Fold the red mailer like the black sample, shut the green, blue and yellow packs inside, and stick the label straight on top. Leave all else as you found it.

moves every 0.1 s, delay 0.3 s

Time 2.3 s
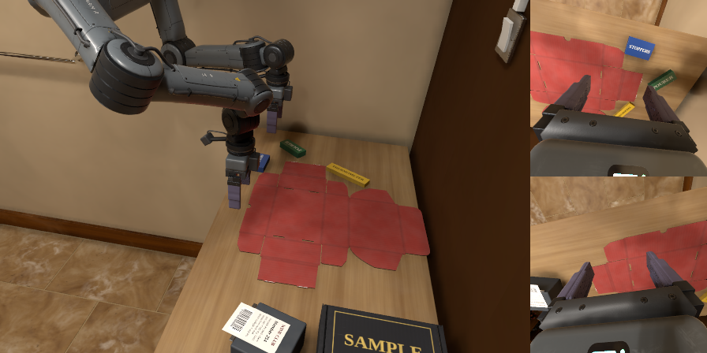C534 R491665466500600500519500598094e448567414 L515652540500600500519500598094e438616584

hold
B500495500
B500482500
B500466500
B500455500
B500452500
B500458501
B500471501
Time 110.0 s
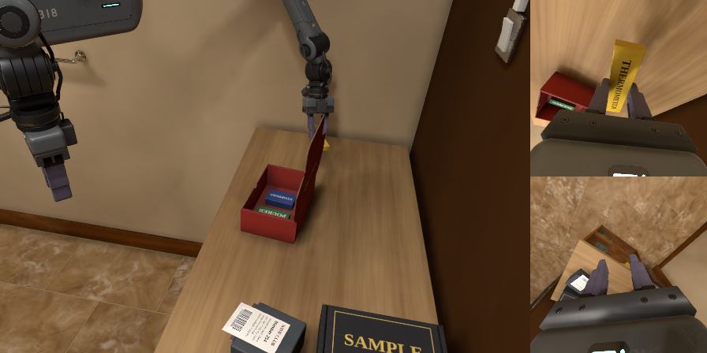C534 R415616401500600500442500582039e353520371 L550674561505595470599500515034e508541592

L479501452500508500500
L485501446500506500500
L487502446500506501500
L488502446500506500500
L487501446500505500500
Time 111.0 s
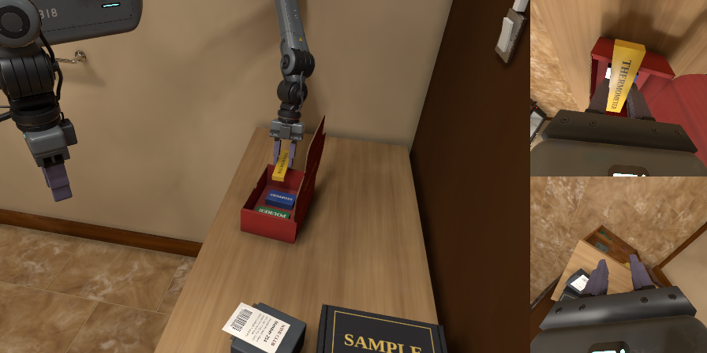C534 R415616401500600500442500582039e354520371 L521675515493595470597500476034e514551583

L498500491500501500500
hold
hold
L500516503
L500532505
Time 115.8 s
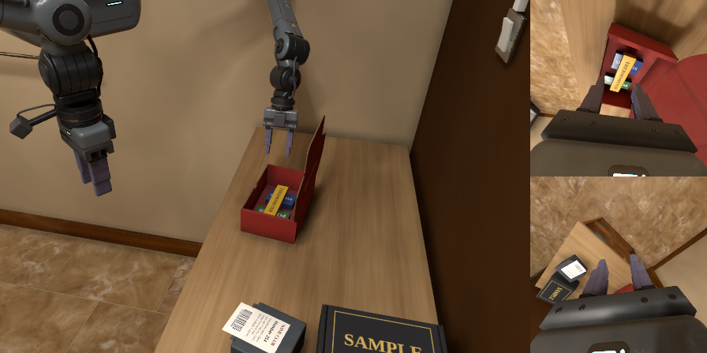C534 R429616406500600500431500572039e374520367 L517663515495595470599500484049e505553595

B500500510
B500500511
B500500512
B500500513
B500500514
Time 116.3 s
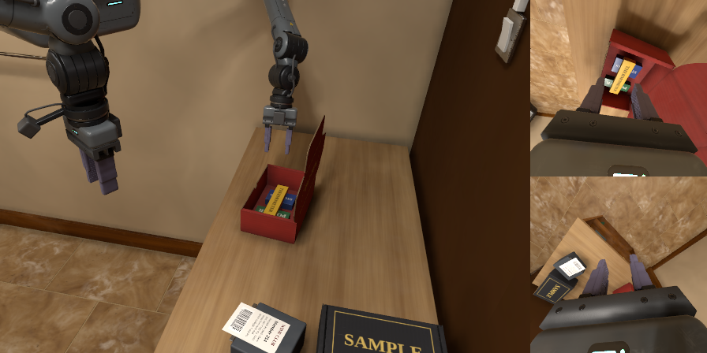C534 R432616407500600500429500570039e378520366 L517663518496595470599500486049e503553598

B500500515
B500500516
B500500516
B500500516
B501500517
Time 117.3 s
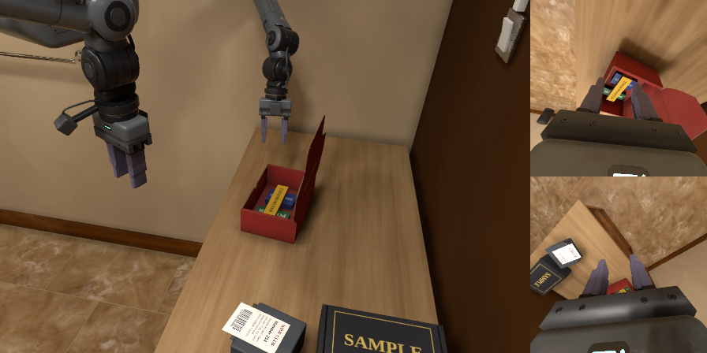C534 R444616412500600500421500561039e394520365 L514663533499595469600500498049e491553610

B500500516
B500500515
B500500515
B500500515
B500500513
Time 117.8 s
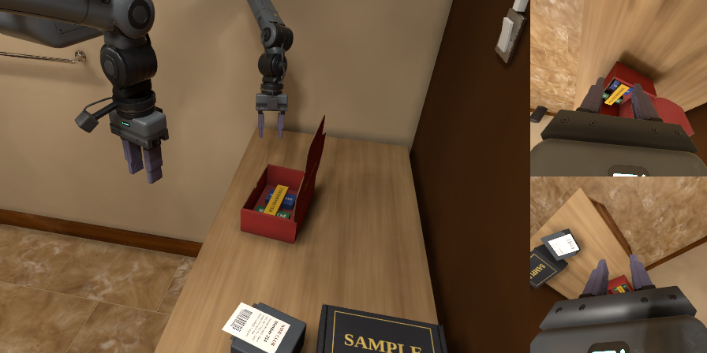C534 R449616416500600500417500556039e403520366 L512663541501595469600500505049e484553616

B500500512
B500500511
B500500510
B500500509
B500500508
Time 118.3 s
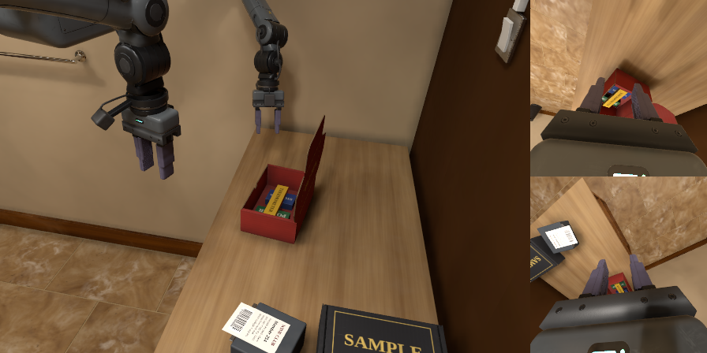C534 R454616419500600500414500552039e410520367 L510663547503595469600500510049e478553621

B500500506
B500500504
B500500503
hold
hold
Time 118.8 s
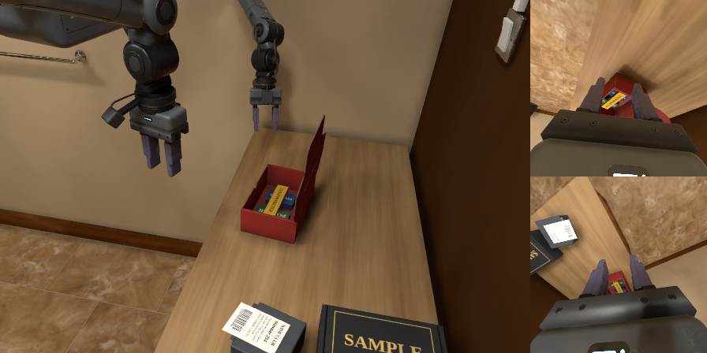C534 R457616421500600500413500549039e415520367 L508663551504595470599500513049e474553624

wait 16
R500501500 L500501500
R500506500e500506500 L500506500e500506500
R500514500e500514500 L500514500e500514500
R499519500e500519500 L499519500e500519500
R500520500e500520500 L500520500e500520500
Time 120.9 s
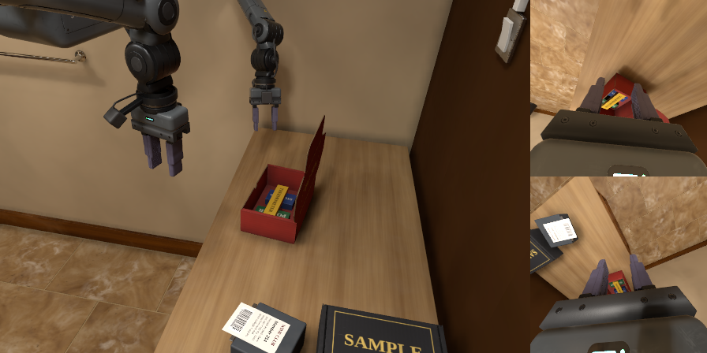C534 R457617422500600500412500548039e416520367 L508664552504595470599500514049e473553624

R500516500e499517500 L501516500e500517501
R500509500e499510500 L500509500e499510501
hold
R501500500 L500500500
hold
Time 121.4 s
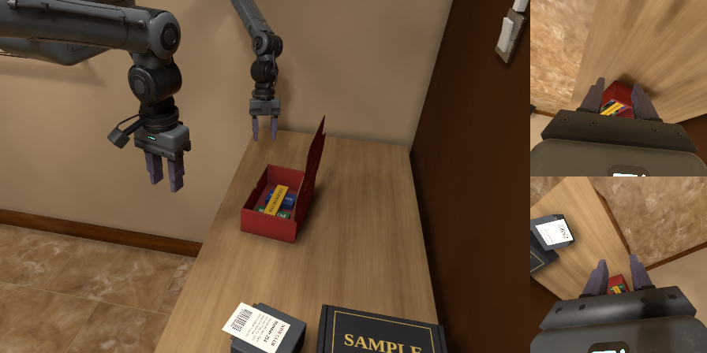C534 R457626422500600500412500548039e416530367 L508673552504595469599500514049e473562624

hold
R521510505500498500500 L504493505507510500491
R542520510500497500500 L509485509513520500500
R551523512500496500500 L520480508515523500500
R549523511500496501500 L525481504515521500500
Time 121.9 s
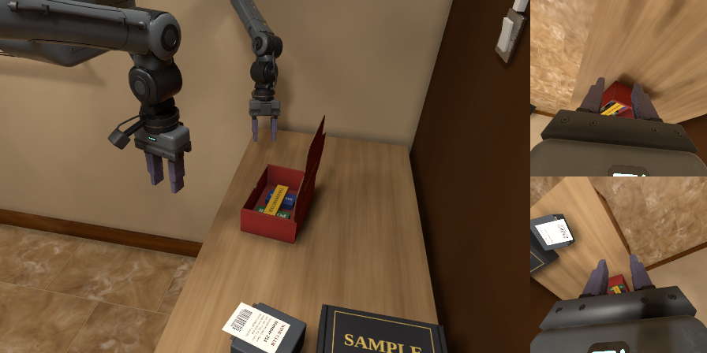C534 R458627422500600500412500548039e416530367 L508673552503596471599500512049e473563624

R549523510500496501500e539512529 L533484494512515500500
R550523511500496500500e537511532 L541487486507509500500
R550523511500496499500 L545490482504506499500
R549523512500496499500 L544491481503504499500
R549523511500496500500 L544492480502503499500
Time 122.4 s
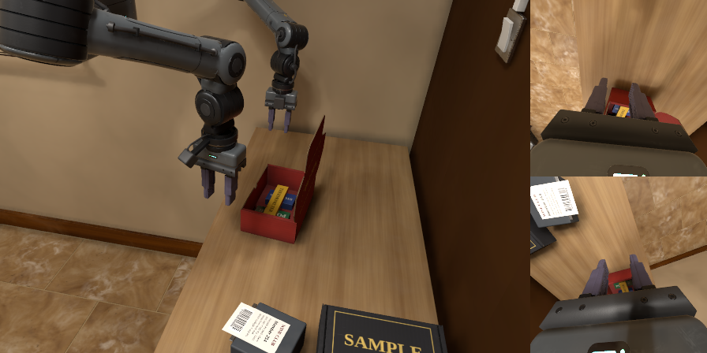C534 R485640429498600500409498541039e437537381 L521664553497600494597502477040e484565614

R550523511500496500500 L544492480502502499500
R549522511500496500500 L543492481502502500500e522493457
R545521510500497500500 L540492482502503500500e521487456
R529513506500498499500 L526494489e512491472
R510504502 L509498497501500499500
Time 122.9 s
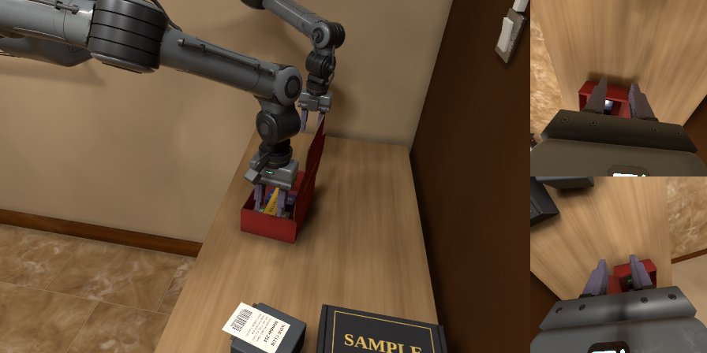C534 R512653436497600501406497534039e454547403 L546659543497600499596503471040e498567595

hold
hold
R506500513500500500500 L496500486500501500500
R511500526 L492501471500502500500
R512500530 L490501468e505497482
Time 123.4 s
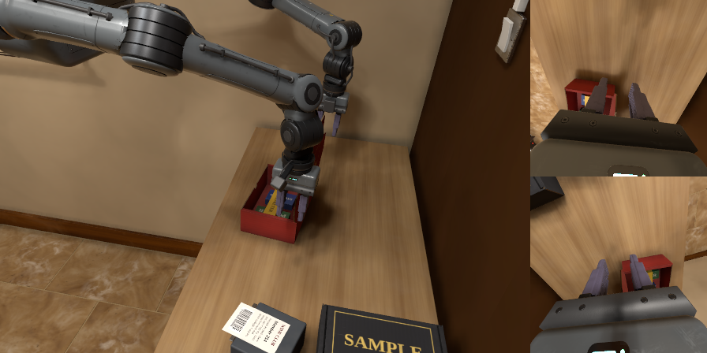C534 R522657439498600501405497531039e460554419 L555657540497600501595503469040e504563582

R510500525 L490500473e505495484
R505500516 L495499484e503497490
L498500495
hold
hold
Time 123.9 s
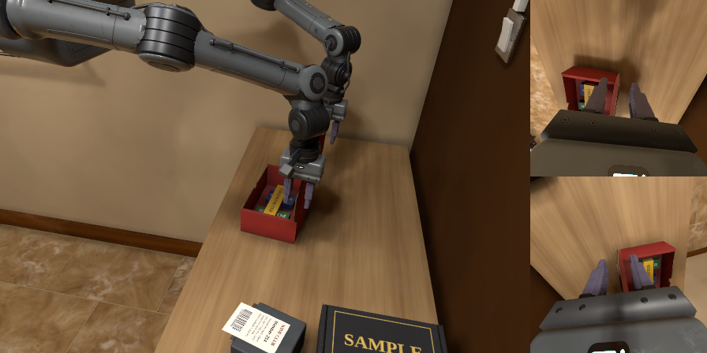C534 R527657451497600501405497531039e462557432 L552657526498600501594503467040e506563575

R501500500
hold
R500500500500500500460 L500500500500500500460
hold
hold
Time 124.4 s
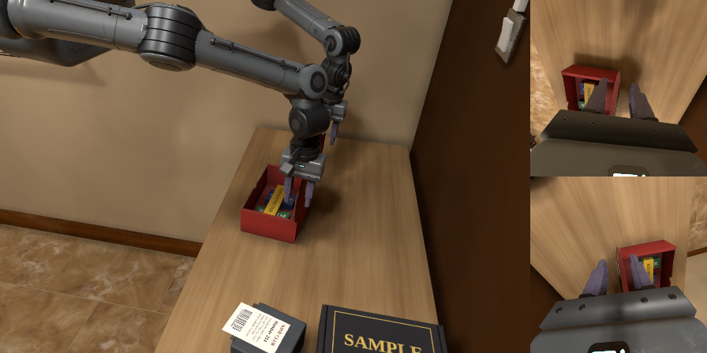C534 R527657452498600501405497531039e462557433 L551657526497600501594503467040e507562575

hold
hold
hold
hold
hold
hold
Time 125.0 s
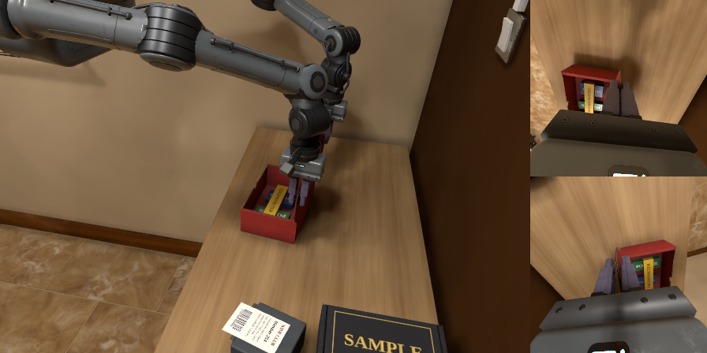C534 R527657452498600501405497531009e462557433 L551657526497600501594503467007e507562575

hold
R495500502500513500500 L494500502500486500500
R489500505499527499500 L488500503500473499500
R487500508499531499500 L486500502500469498500e497500514
R488501510500531498500e496501484 L485501501499468498500e498497515
R489501512500532497500 L485501499498468498500e495501516
R488502514500532496500 L483502498498469497500e495505514
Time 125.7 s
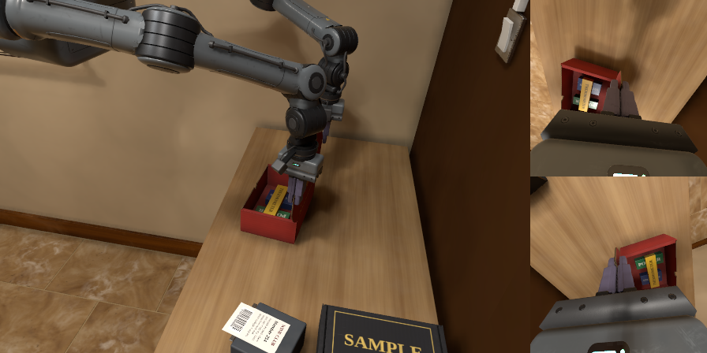C534 R525657452499600500413499550006e462557429 L549657527498600501599502487006e505564578

R489503515500531495500 L483502496497469496500
R491503516500531495500 L483503495496468496500
R492504517501531494500 L484504493495469496500
R492505517501530492500 L484505492494470495500
R493506517502530491500 L484506491493470494500
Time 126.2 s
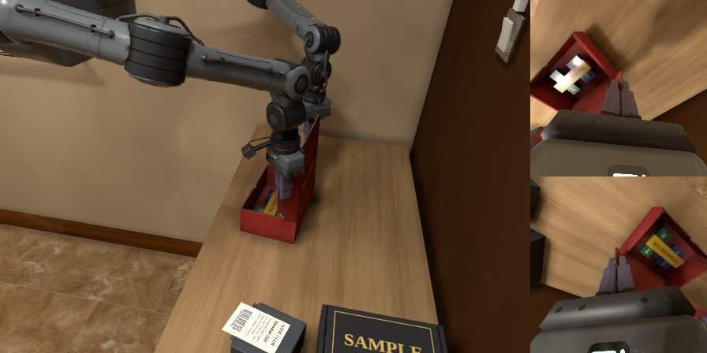C534 R518658458505600498457504590006e460560420 L541658526505600499589496546006e502564587

R493507517502529490500e497512499 L485507491492470494500
R494508516502528489500 L486508491491471493500
R495509515503525488500 L487509492490475492500
R493512511500514486500 L488511496491485489500
R490514506496504484500e492519496 L489514501493495486500
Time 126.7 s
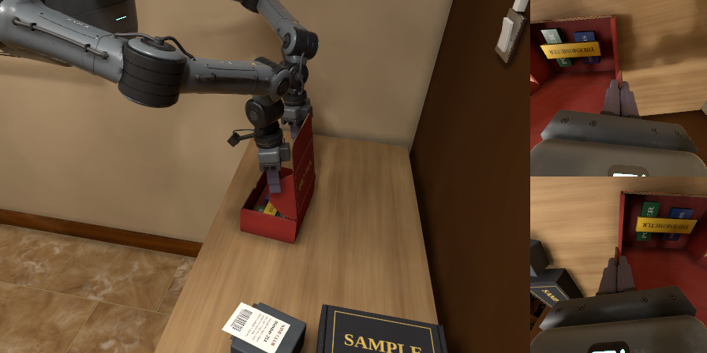C534 R514659466519598494515504599006e457567417 L532660522518598494548497588006e498570593

R489516505494500484500e490523496 L489516503494500484500
R489517504494499484500e489525498 L489516503494502484500
R491515503494499486500e490523499 L491515503495502485500
R493514502494498488500e491519500 L493514502496502487500
R495513502494498488500e493515501 L495513502496502488500
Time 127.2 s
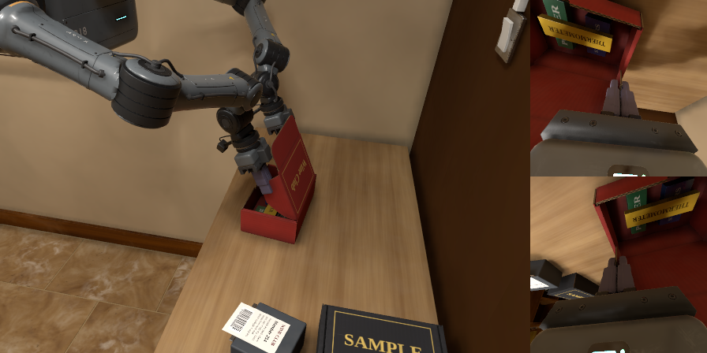C534 R510665470544589485537497593006e454576415 L526665521543589486525503597006e491575603

R495513502495498489500e496510503 L495512503497501488500
R494512502495498489500e499505505 L495512503497501488500
R495513502494499489500e502504509 L496513502497502487500
R495514502494499488500e504503514 L497514503498502486500
R496511501496499491500e503502511 L497511503499501489500
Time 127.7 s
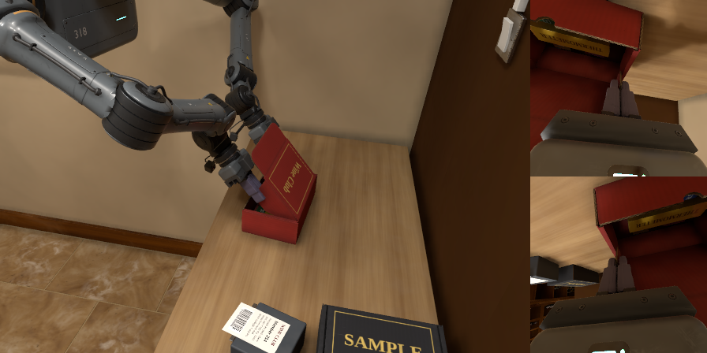C534 R506672471565573479534497594006e450585415 L523672522564574479528504596006e485579608

R498505500498499496500
hold
hold
R500500501500500500510
hold
